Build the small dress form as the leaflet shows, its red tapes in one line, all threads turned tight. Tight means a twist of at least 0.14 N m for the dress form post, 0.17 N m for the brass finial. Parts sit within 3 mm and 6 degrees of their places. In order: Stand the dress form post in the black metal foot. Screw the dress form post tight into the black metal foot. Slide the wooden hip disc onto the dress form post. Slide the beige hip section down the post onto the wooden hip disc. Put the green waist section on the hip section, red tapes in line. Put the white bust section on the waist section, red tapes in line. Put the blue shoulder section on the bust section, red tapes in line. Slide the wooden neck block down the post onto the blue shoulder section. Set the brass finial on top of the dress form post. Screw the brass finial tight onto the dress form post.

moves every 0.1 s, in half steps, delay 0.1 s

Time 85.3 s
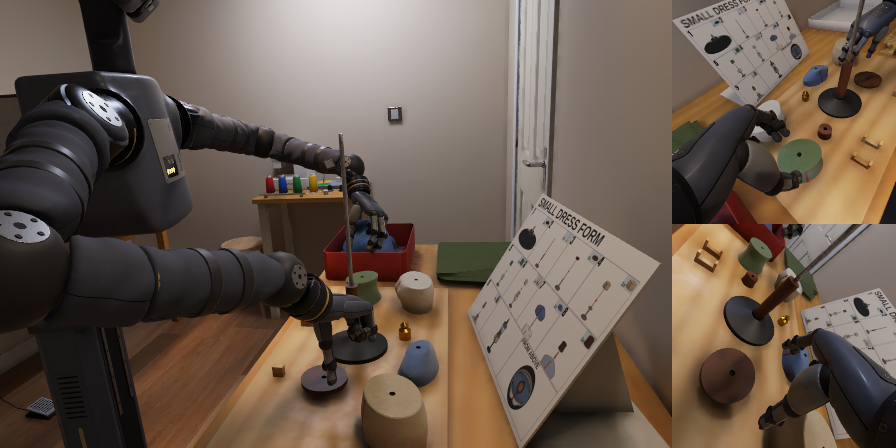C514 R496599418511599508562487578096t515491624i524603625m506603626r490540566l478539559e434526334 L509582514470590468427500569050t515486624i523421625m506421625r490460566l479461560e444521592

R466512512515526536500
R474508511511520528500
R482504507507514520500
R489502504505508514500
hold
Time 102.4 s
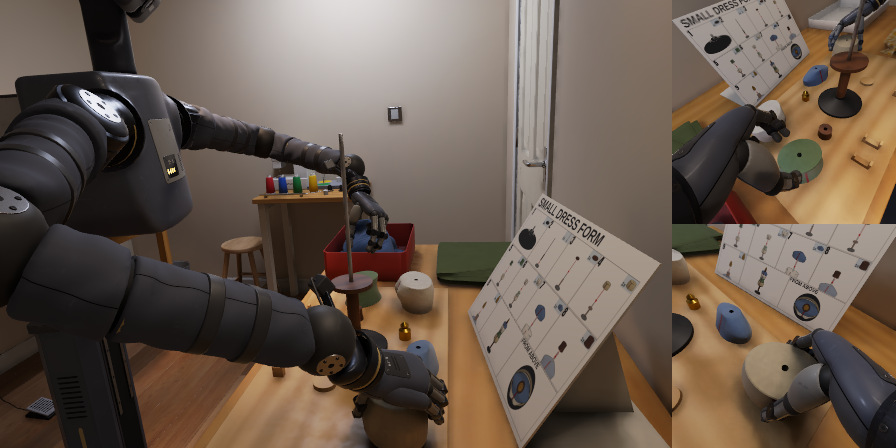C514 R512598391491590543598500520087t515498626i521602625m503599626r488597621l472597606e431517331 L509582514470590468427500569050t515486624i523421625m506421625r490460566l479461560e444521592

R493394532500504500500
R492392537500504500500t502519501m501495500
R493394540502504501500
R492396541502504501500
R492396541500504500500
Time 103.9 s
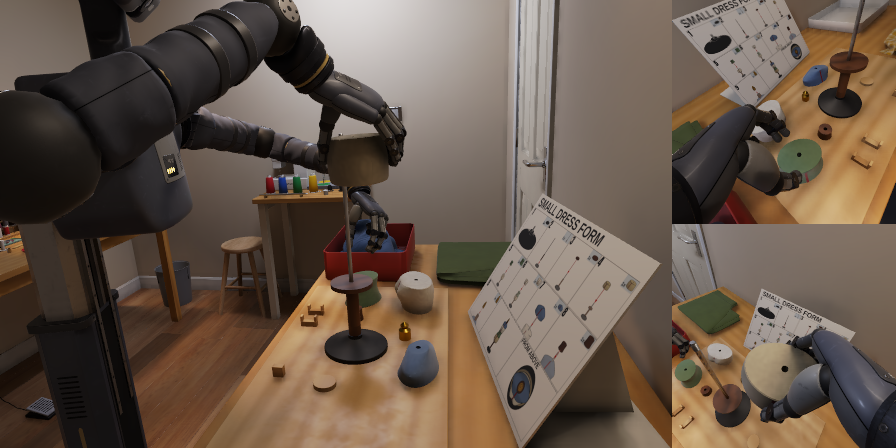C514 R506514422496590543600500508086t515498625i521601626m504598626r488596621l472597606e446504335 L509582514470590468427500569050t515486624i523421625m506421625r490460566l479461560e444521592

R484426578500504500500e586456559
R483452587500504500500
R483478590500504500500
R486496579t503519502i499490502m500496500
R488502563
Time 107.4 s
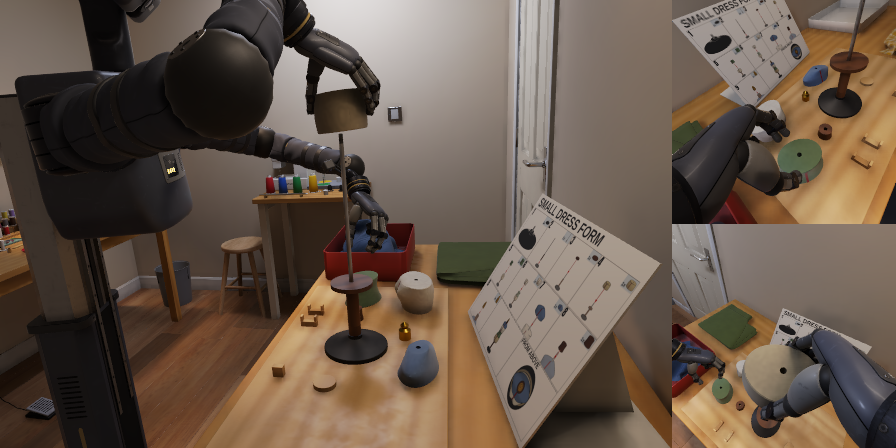C514 R501499452497590544600501504084t516500626i521600626m503599626r488597621l472597606e475493358 L509582514470590468427500569050t515486624i523421625m506421625r490460566l479461560e444521592

hold
R500498500
hold
R499498502500498503500
R500500500501494506500
R501502498502492507500
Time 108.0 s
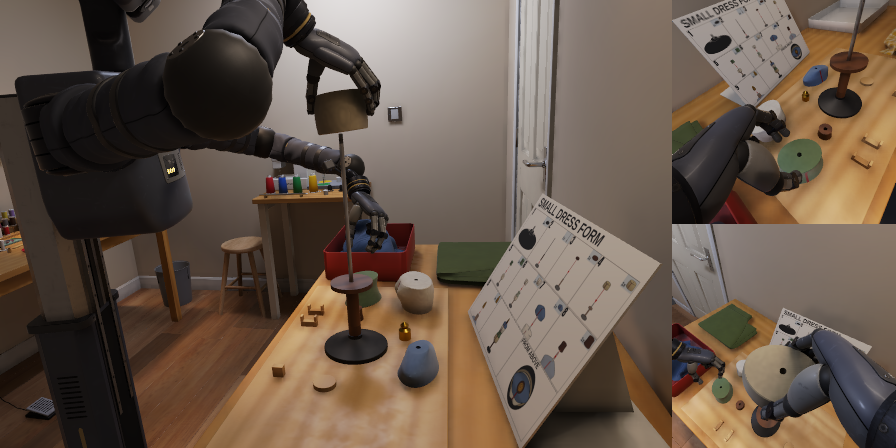C514 R501499452496590544600502504084t516500626i521599626m503599626r488597621l472597606e475493358 L509582514470590468427500569050t515486624i523421625m506421625r490460566l479461560e444521592

R500506497t499516501i499494501m501493500r500497501
R498510499
R498512499
R499498502
hold
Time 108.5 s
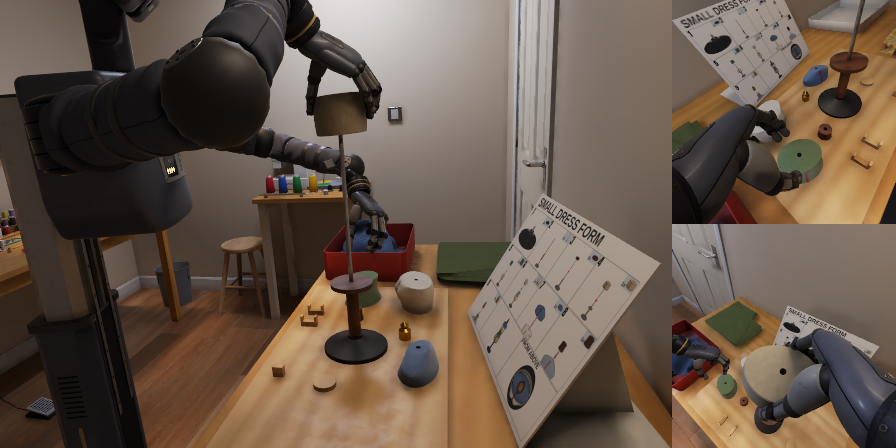C514 R501500451493589545600504508084t515499626i521599626m504598626r488596622l472597606e474495357 L509582514470590468427500569050t515486624i523421625m506421625r490460566l479461560e444521592

Rt500518501m501495500
hold
hold
hold
hold
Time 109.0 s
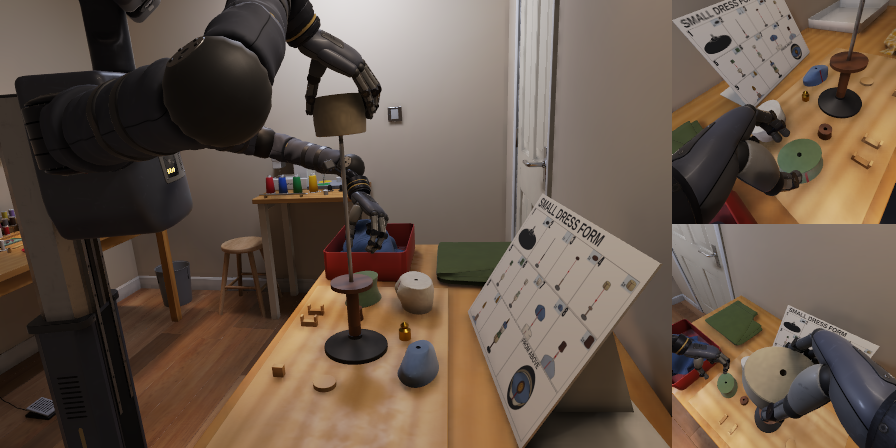C514 R501500452492589545600505508084t515499625i521598626m504597626r488595622l472597606e474495357 L509582514470590468427500569050t515486624i523421625m506421625r490460566l479461560e444521592

R500502500
R498504499
R498504499
R501502498t501519502i500497501m500496500
R501502498
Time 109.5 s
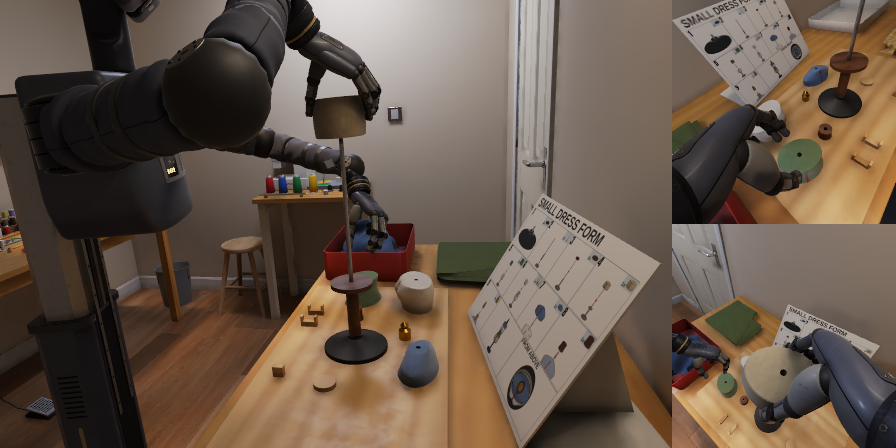C514 R501501452492589545600505508084t515499625i521598627m504597626r488595622l472597606e474495357 L509582514470590468427500569050t515486624i523421625m506421625r490460566l479461560e444521592

R500504500
R498504499t500517501i499495501m500493500l500499501
R500504500
R500502500
R500502500i500495501
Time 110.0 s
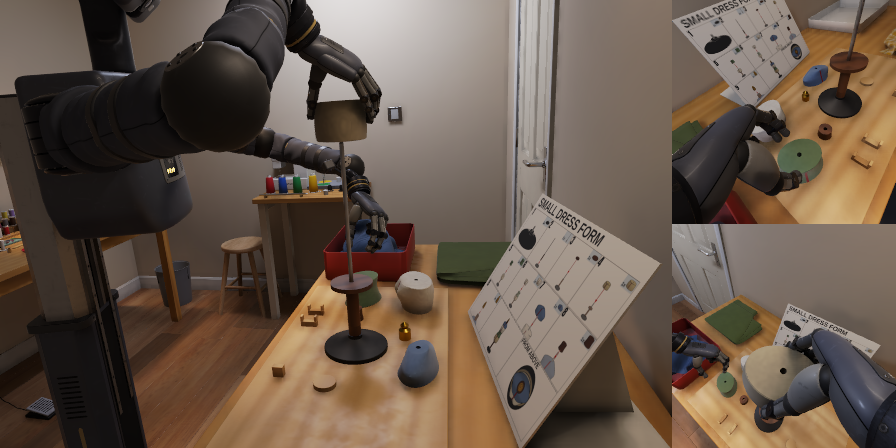C514 R501502452492589545600505508082t516501626i520598626m504598626r487596622l472597606e474496357 L509582514470590468427500569050t515486624i523421625m506421625r490460566l479461560e444521592

R501504498
R500504500
R500504500
R500504500
R501504498t498517500r501497500
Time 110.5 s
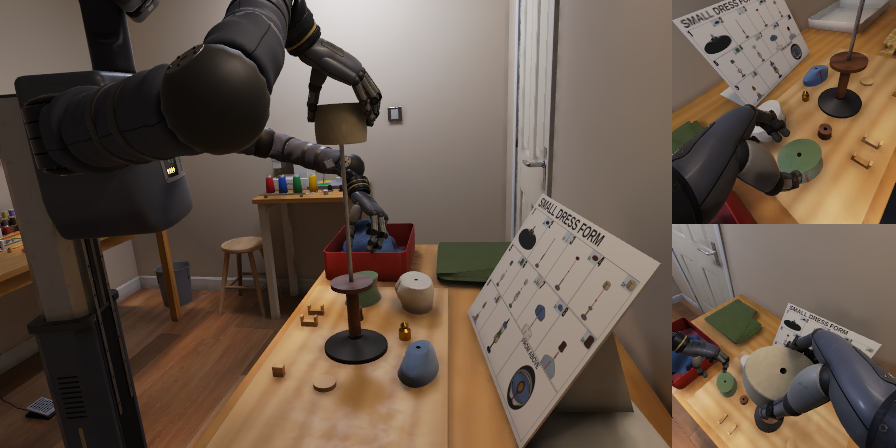C514 R501503452492589545600505508082t516501626i520598626m504598626r487596622l472596606e474497356 L509582514470590468427500569050t515486624i523421625m506421625r490460566l479461560e444521592

hold
R498504499
R500504500
R500504500m500492501
R500502500
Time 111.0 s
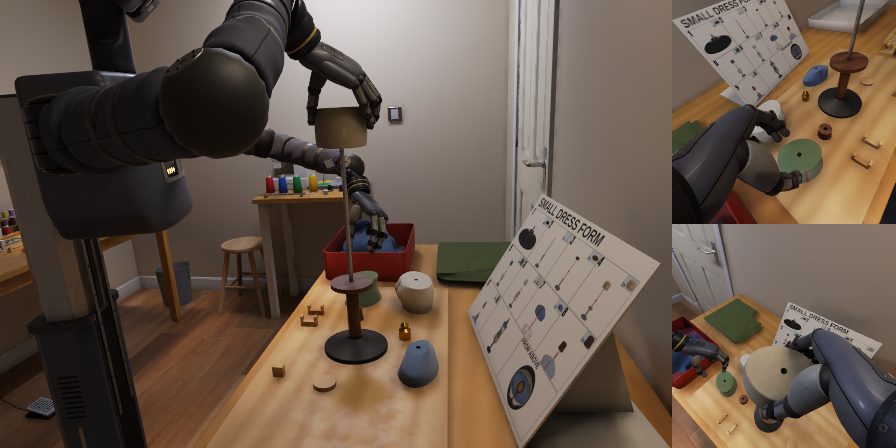C514 R501504452492589545600505508082t515501626i520598626m504598626r488596622l472596606e474497356 L509582514470590468427500569050t515486624i523421625m506421625r490460566l479461560e444521592

R500504500
R500504500
hold
R500502500
R500504500
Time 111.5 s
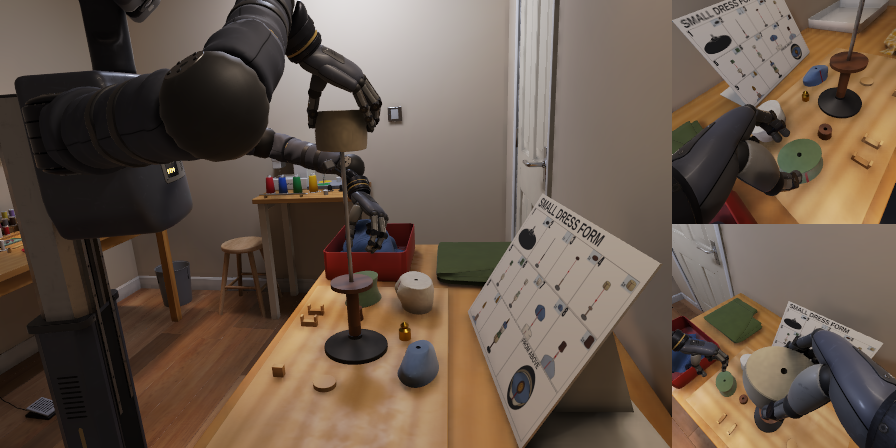C514 R501505452492589545600505508082t515501626i520598626m504598627r488596622l472596606e474498356 L509582514470590468427500569050t515486624i523421625m506421625r490460566l479461560e444521592

R501504498
R501504498
R500504500
hold
R500502500
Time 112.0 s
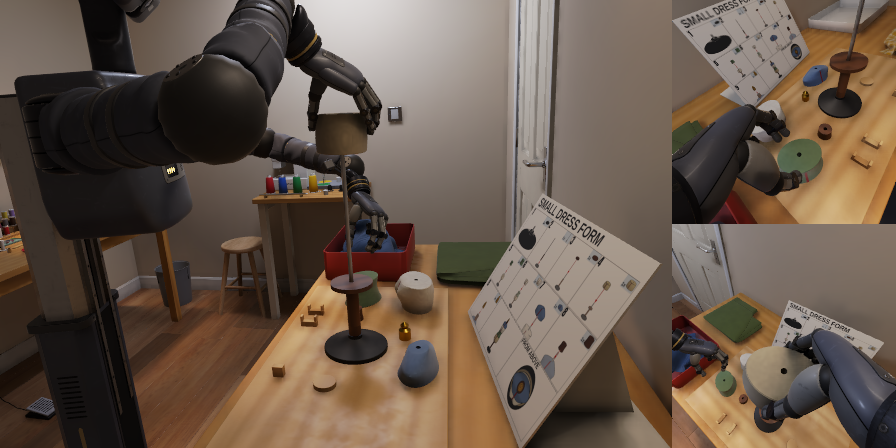C514 R501507452492589545600505508082t515501626i520598626m504598627r488596622l472596606e473499355 L509582514470590468427500569050t515486624i523421625m506421625r490460566l479461560e444521592

R500504500
hold
R500502497
R500504497
R500504500
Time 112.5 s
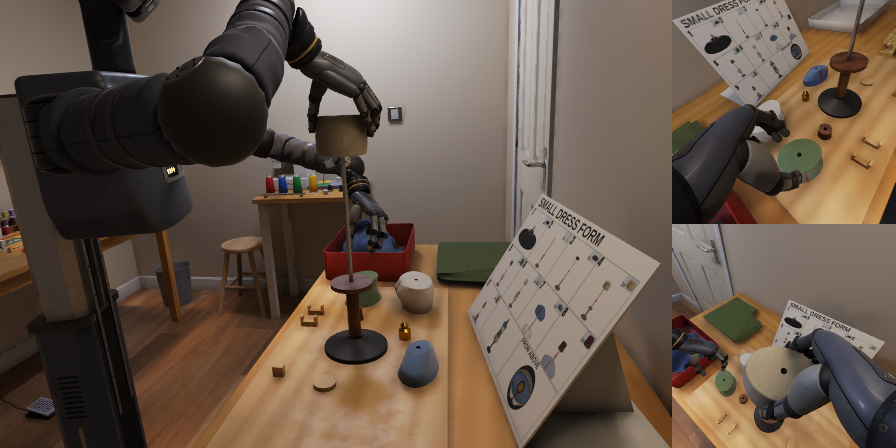C514 R501507452492589545600505508082t515501626i520598626m504598627r488596622l472596606e473499355 L509582514470590468427500569050t515486624i523421625m506421625r490460566l479461560e444521592

R500504500
hold
R501502498t500518501i501496501m500492500r500496500
R501502498
R500502500
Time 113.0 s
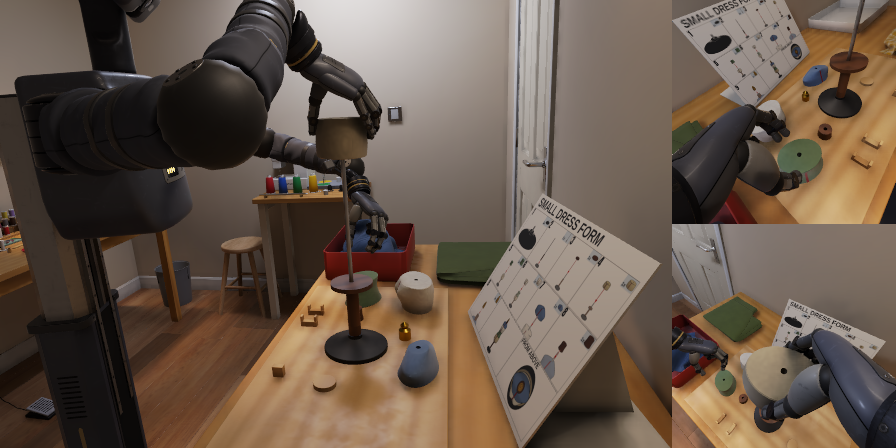C514 R501508452492589545600505508082t515501626i521598627m504598627r488596622l472596606e473500355 L509582514470590468427500569050t515486624i523421625m506421625r490460566l479461560e444521592

R500502500
R501502498
R501502498
R500502500
hold
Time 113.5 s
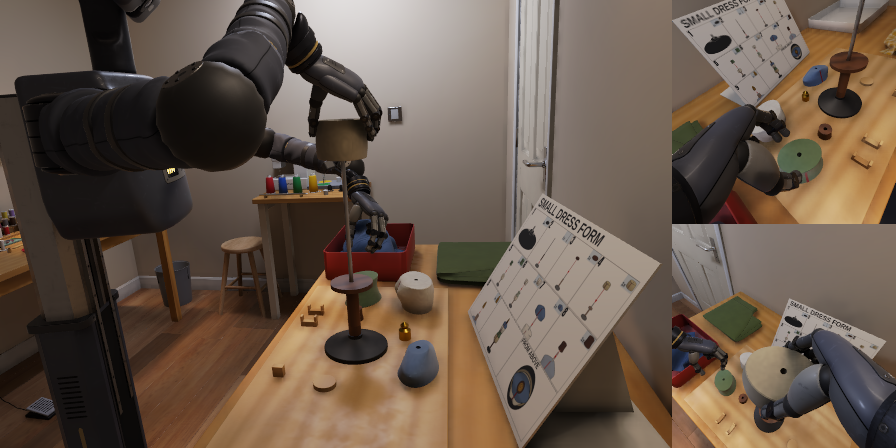C514 R501509452492589545600505508082t516501626i521598627m503598627r488595622l472596606e473500355 L509582514470590468427500569050t515486624i523421625m506421625r490460566l479461560e444521592

R501502498
hold
R500502500
hold
R501502498
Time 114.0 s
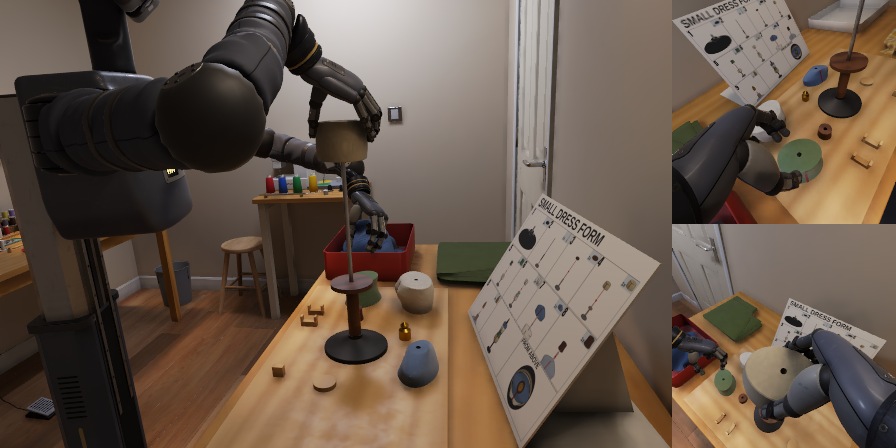C514 R501510452492589545600505508082t516501626i521598627m503598627r488595622l472596606e473500355 L509582514470590468427500569050t515486624i523421625m506421625r490460566l479461560e444521592

R501502498
hold
R500502500
hold
R501502498i499495501r501495501
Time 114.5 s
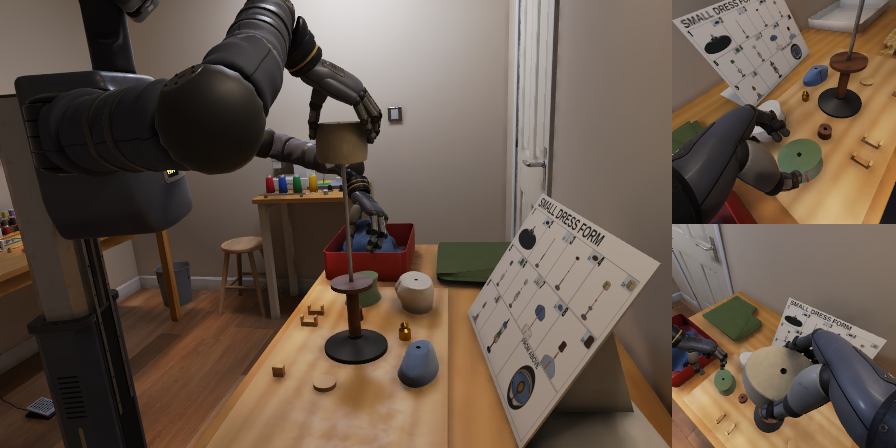C514 R501510452492589545600505508082t516501626i521598627m503598627r488595622l472596606e473501355 L509582514470590468427500569050t515486624i523421625m506421625r490460566l479461560e444521592

R501502498
R500502500
R500502500r501497500
hold
R500502500
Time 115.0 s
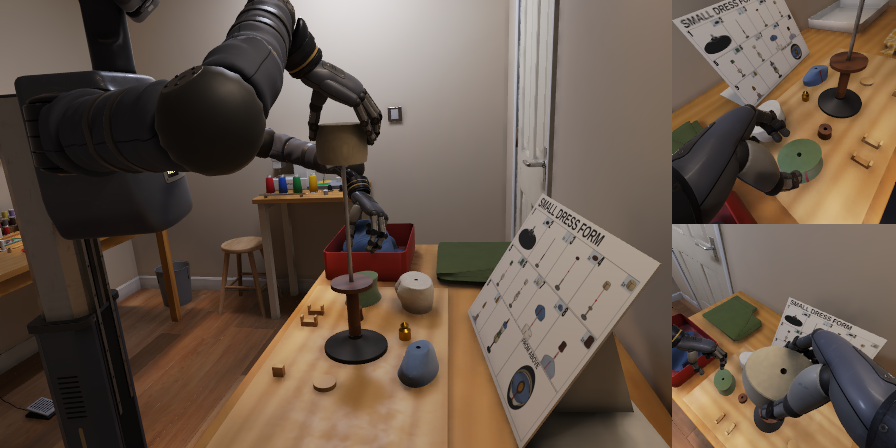C514 R501511452492589545600505508082t516501626i521597627m503598627r488595622l472596606e473501355 L509582514470590468427500569050t515486624i523421625m506421625r490460566l479461560e444521592

hold
R501502498
Rt498518501r500496501
R500502500
hold
hold
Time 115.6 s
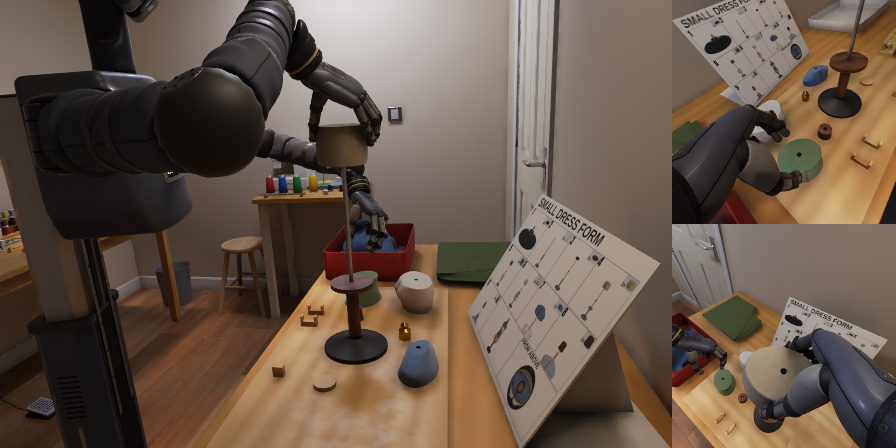C514 R501512452492589545600505508082t515501626i521597627m503598627r488595622l472596606e473501354 L509582514470590468427500569050t515486624i523421625m506421625r490460566l479461560e444521592

R501502498
hold
hold
R500502500
hold
R501502498
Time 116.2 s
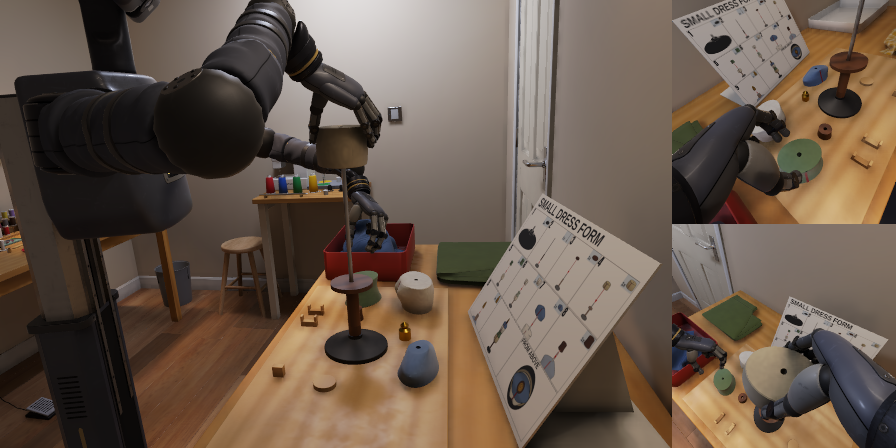C514 R501512452492589545600505508082t515501626i521597627m503598627r488595622l472596606e472502354 L509582514470590468427500569050t515486624i523421625m506421625r490460566l479461560e444521592

hold
R500502500
hold
R501502498
hold
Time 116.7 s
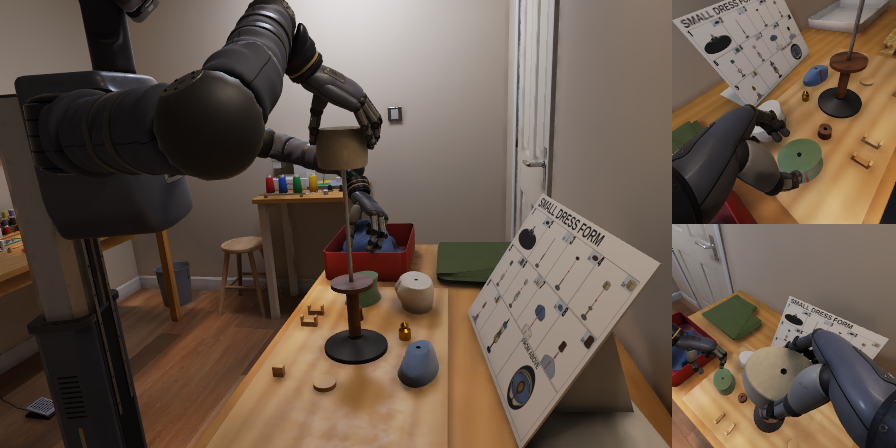C514 R501513452492589545600505508082t515501626i521597627m503598627r488595622l472596606e472502354 L509582514470590468427500569050t515486624i523421625m506421625r490460566l479461560e444521592

R500502500
hold
R501502498
hold
R501502498
hold
R501502498
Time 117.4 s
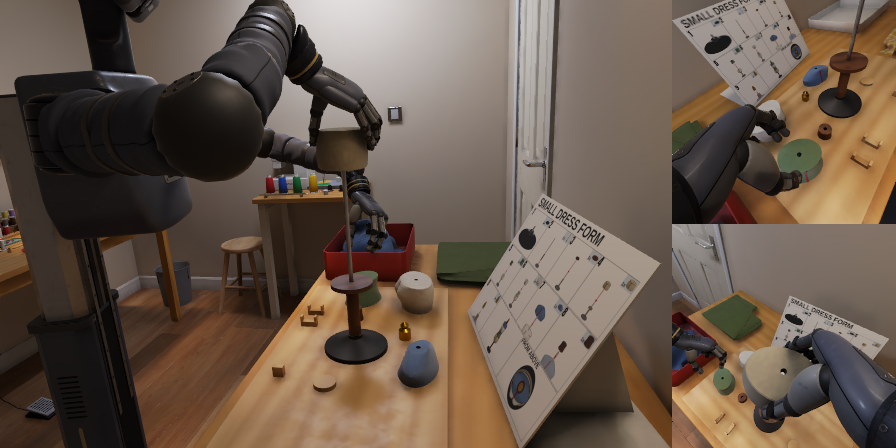C514 R501513452492589545600505508082t515501626i521597627m503598627r488595622l472596606e472502354 L509582514470590468427500569050t515486624i523421625m506421625r490460566l479461560e444521592

hold
R500502500
hold
R501502498
R501502498
hold
R501502498
hold
R501502498
hold
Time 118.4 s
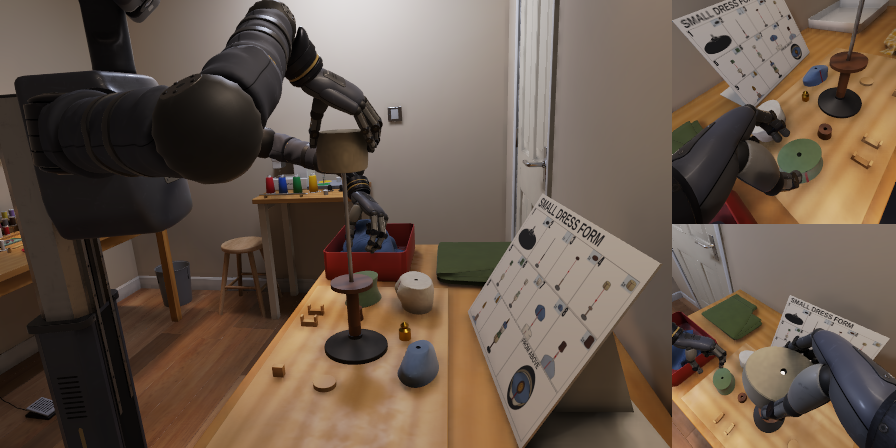C514 R501514452492589545600505508082t515501626i521597627m504598627r488595622l472596606e472503354 L509582514470590468427500569050t515486624i523421625m506421625r490460566l479461560e444521592

R500502500
hold
R501502498
R501502498
hold
R501502498
hold
R501502498
hold
R501502498
hold
R501502498
